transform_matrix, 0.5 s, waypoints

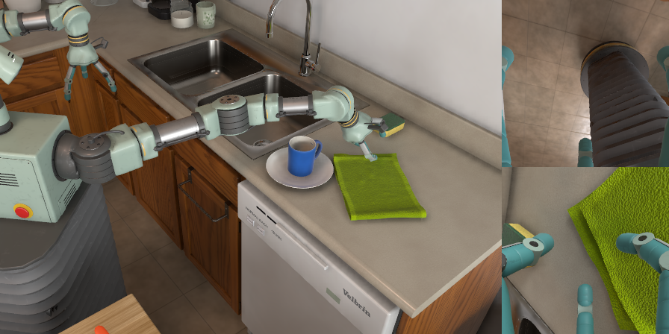R 383 -921 65, 35 -54 -77, -42 65 -64, 70, tips 0 -43 146, 37 22 147, -37 21 147. L 489 -14 130, 0 0 -100, 0 -100 0, 142, tips 0 82 147, 71 -41 147, -71 -41 147. Camera -858 -703 936, 78 9 -62, 12 -99 1
right matrix: -0.841 -0.415 0.348 0.383 -0.542 0.645 -0.539 -0.921 -0.001 -0.641 -0.767 0.065; gripper: 0.070; thumb: 0.000 -0.043 0.146; index: 0.037 0.022 0.147; middle: -0.037 0.021 0.147
left matrix: 1.000 0.002 -0.002 0.489 0.002 -1.000 0.002 -0.014 -0.002 -0.002 -1.000 0.130; gripper: 0.142; thumb: 0.000 0.082 0.147; index: 0.071 -0.041 0.147; middle: -0.071 -0.041 0.147

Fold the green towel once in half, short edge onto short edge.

right matrix: -0.921 -0.306 0.241 0.373 -0.389 0.724 -0.569 -0.917 -0.001 -0.618 -0.786 0.040; gripper: 0.066; thumb: 0.000 -0.041 0.146; index: 0.036 0.020 0.147; middle: -0.036 0.021 0.147
left matrix: 1.000 0.002 -0.001 0.489 0.002 -1.000 0.001 -0.014 -0.001 -0.001 -1.000 0.130
